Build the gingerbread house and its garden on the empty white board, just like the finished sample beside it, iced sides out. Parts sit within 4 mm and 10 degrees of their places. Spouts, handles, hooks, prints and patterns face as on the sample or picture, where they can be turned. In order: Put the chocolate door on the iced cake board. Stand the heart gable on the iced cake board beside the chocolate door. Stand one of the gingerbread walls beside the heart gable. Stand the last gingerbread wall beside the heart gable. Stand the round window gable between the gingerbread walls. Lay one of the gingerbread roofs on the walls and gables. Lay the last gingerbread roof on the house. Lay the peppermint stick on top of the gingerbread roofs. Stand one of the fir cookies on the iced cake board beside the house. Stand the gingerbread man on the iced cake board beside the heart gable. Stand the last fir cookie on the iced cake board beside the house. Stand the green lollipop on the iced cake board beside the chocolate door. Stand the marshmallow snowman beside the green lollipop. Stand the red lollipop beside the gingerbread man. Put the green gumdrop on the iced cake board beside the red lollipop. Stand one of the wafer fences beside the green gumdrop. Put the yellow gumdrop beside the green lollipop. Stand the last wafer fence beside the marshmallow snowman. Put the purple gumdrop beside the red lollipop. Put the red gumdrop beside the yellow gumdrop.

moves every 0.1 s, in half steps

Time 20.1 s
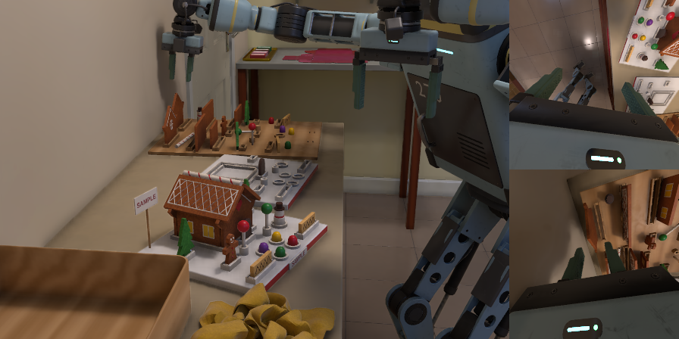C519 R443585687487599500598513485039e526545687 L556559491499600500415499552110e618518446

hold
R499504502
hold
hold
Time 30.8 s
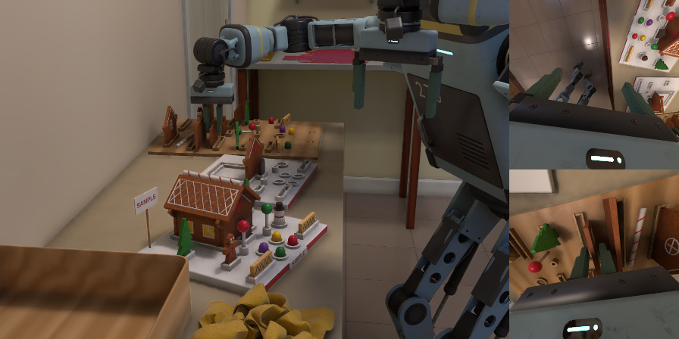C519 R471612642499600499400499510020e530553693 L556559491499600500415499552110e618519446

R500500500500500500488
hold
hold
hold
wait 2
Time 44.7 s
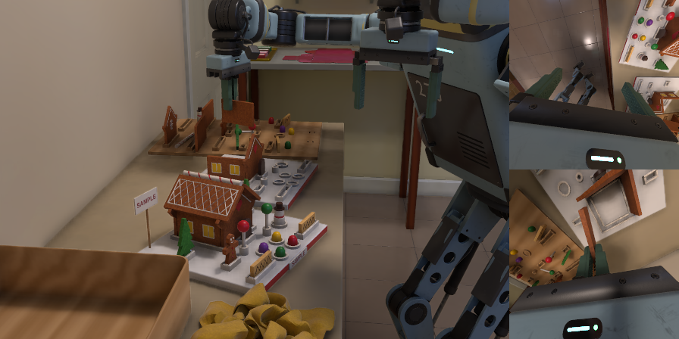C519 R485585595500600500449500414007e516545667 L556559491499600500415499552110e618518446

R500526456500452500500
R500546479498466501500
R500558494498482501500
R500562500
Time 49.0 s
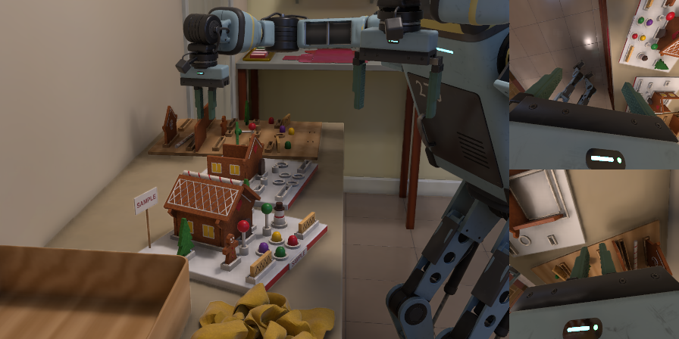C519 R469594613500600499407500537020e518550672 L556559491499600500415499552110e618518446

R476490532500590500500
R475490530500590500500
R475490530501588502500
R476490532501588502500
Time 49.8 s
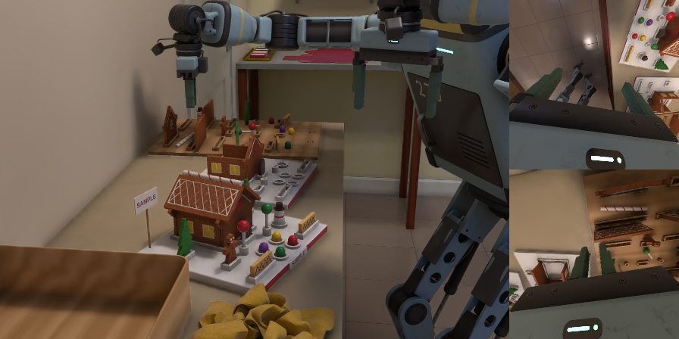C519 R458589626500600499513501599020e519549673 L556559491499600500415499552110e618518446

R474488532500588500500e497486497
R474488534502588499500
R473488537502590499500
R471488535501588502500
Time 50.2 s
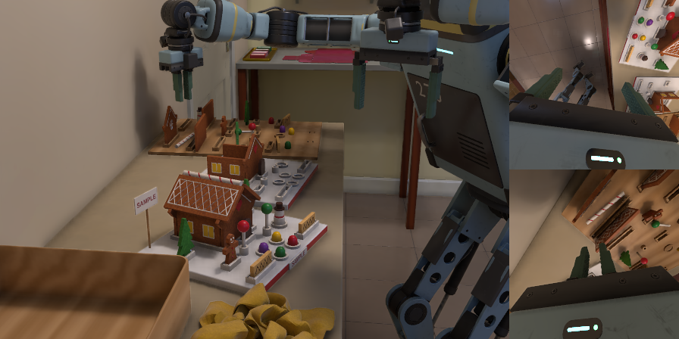C519 R452587634500600500571500570020e518546672 L556559491499600500415499552110e618518446

R469486538501588502500
R466486543500588500500
R465490543500582500500
R466494543500570500500
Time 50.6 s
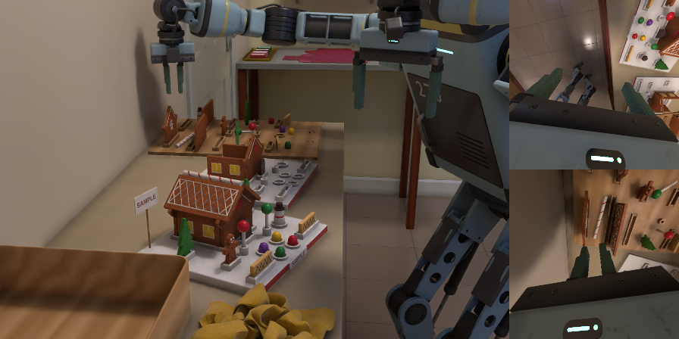C519 R445584643500600499599500514020e517544668 L556559491499600500415499552110e618518446

R472500535501552502500
R482510524501530502500
R491512513502514499500
R497508505
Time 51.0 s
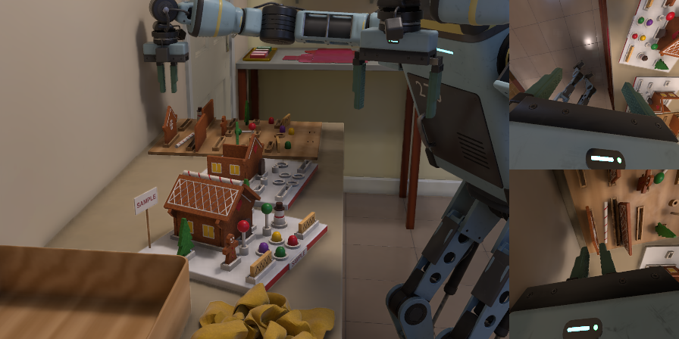C519 R440586648500600500599500487020e515543664 L556559491499600500415499552110e618518446

hold
hold
hold
R498512501
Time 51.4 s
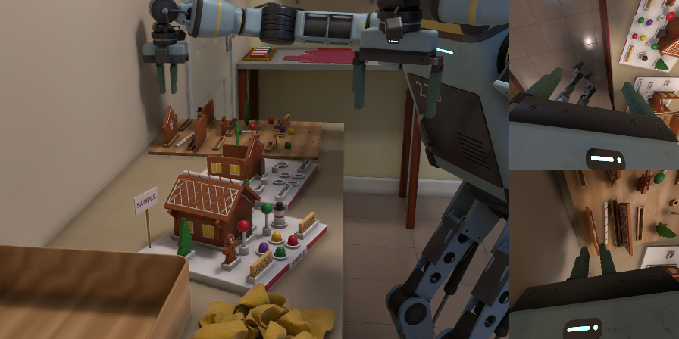C519 R440586648500600500599500487020e515543664 L556559491499600500415499552110e618518446

R498526499
R499540498498500501500
R500548500
R501548502
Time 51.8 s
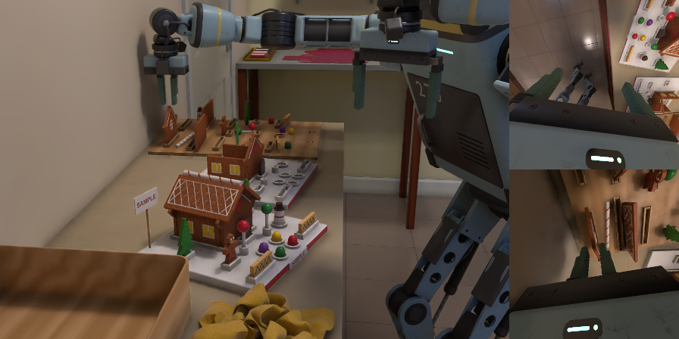C519 R440595648500600499599500487020e516547665 L556559491499600500415499552110e618518446

R500540500
R500528500
R498518501
R500510500
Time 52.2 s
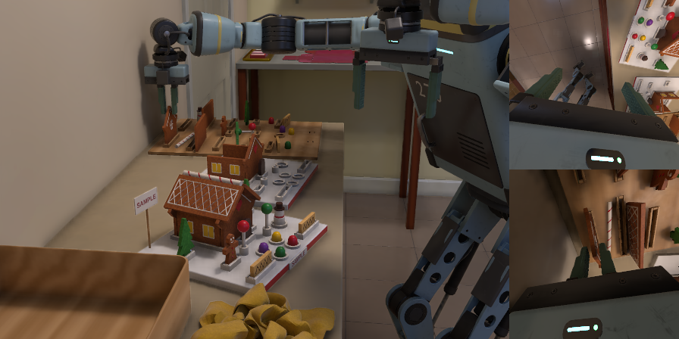C519 R440601648499600499599500487020e516550665 L556559491499600500415499552110e618518446

hold
hold
R500498500501500502488
hold
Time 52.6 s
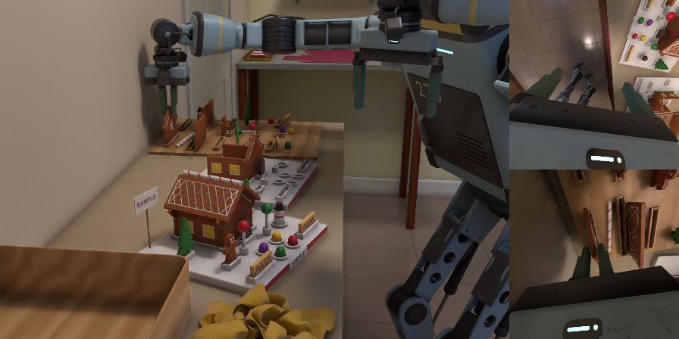C519 R440601648499600499599501487008e516550666 L556559491499600500415499552110e618518446

hold
hold
hold
hold
R500484500
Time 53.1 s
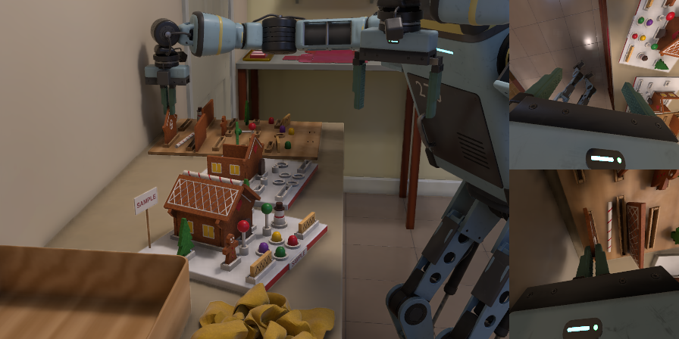C519 R440600648499600499599501487006e516550666 L556559491499600500415499552110e618518446

R501470498500498500500
R510464483500486500500
R521470465499470498500
R530474444499448498500
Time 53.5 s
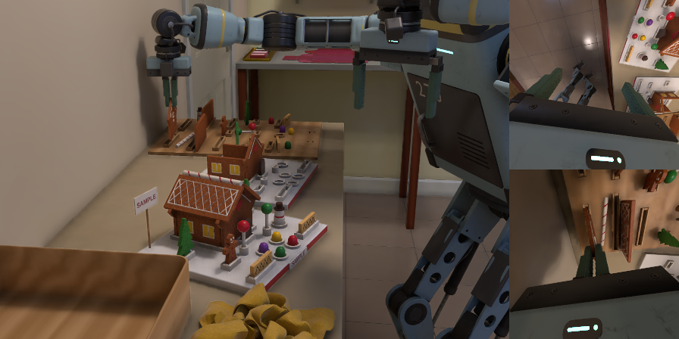C519 R443593643499600499600501503006e516548667 L556559491499600500415499552110e618518446

R534478430500428500500
R536480429500418500500
R533482434500416500500
R531482439499416498500
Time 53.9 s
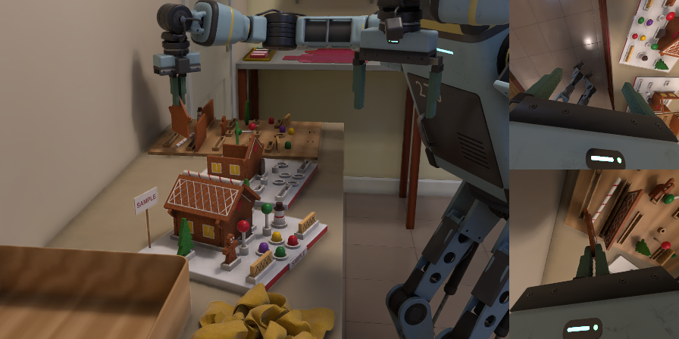C519 R451589628499600499581501559006e517548668 L556559491499600500415499552110e618518446

R531484441499414498500
R530486444500414500500
R528486444500416500500
R526484445499416498500
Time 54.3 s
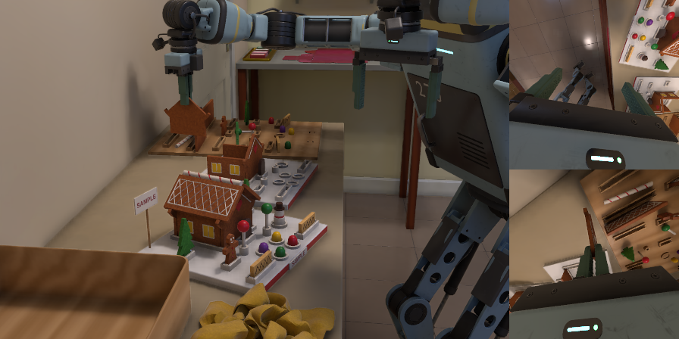C519 R457586616500600499530501595006e516547666 L556559491499600500415499552110e618518446

R526484447499414498500
R528484446498414501500
R528484444498416501500
R529484442500416500500
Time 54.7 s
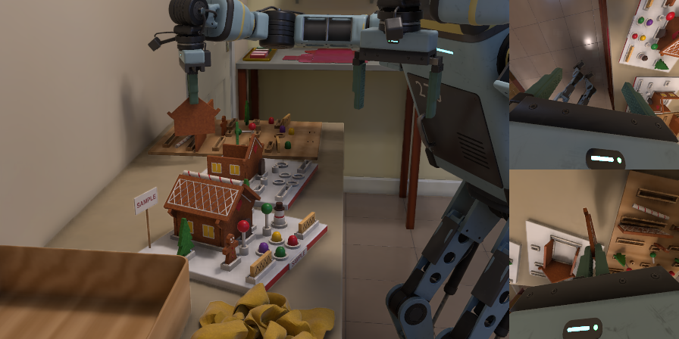C519 R463582605500600499468501595006e515546661 L556559491499600500415499552110e618518446

R529484440500414500500
R530484437500414500500e493472469
R531482435500418500500e495466468
R534480436500426500500
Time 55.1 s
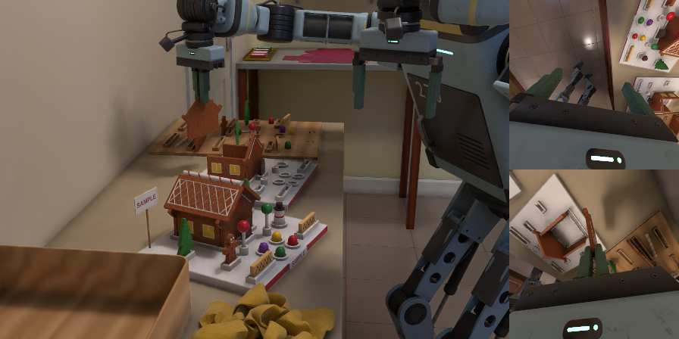C519 R470579591500600500419500558006e513541655 L556559491499600500415499552110e618519446

R531486441499438498500
R522498454499456498500
R515516471500472500500
R507538488
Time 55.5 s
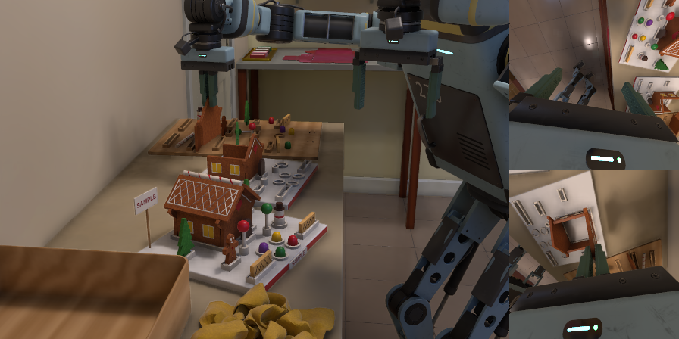C519 R475580583501600500405501532006e513540649 L556559491499600500415499552110e618519446

R503554495
R500560500
R500558500
R501546502500500500500
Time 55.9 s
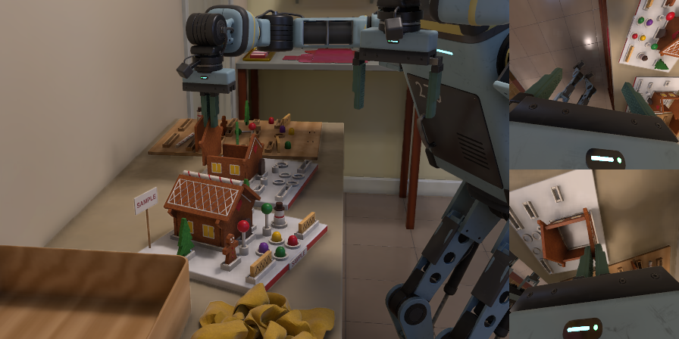C519 R475592582501600500405501532006e513546649 L556559491499600500415499552110e618519446

R500532500
R500516500
hold
hold
R504502499498500501500
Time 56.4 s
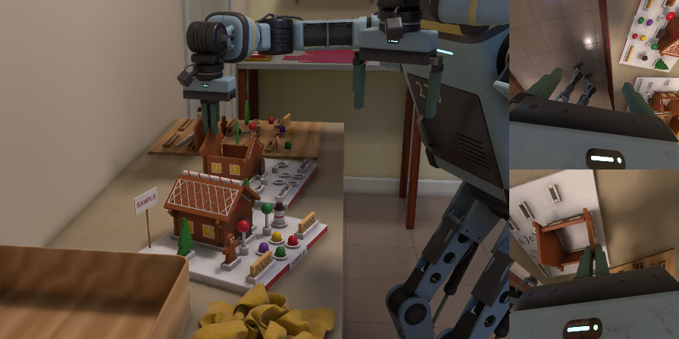C519 R475595582501600499405501532006e513549650 L556559491499600500415499552110e618519446

R506504498
R504508499
R502510499
R500512500
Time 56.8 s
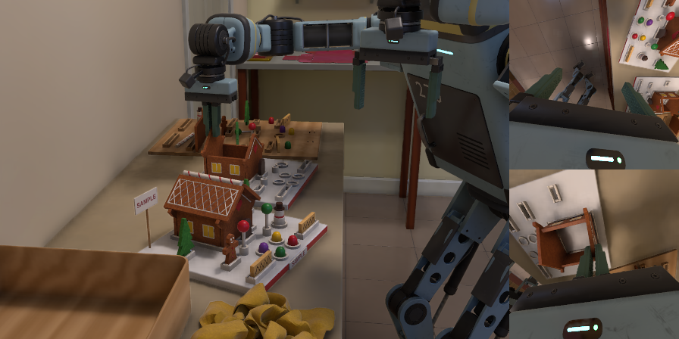C519 R476597582500600499405501532006e513550651 L556559491499600500415499552110e618519446

R500510500
R500510500
R500508500
hold
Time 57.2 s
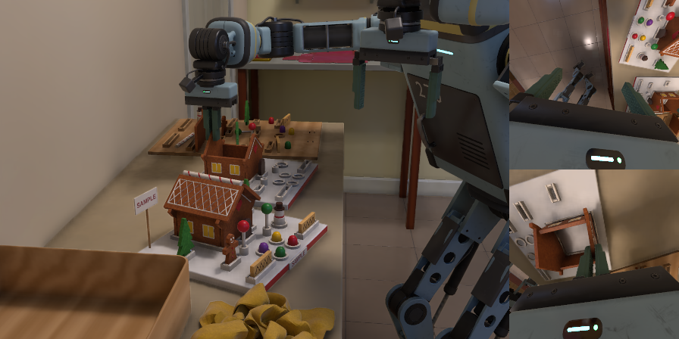C519 R476599582501600499405501532006e513551651 L556559491499600500415499552110e618519446

hold
R500500500500500500510
hold
hold
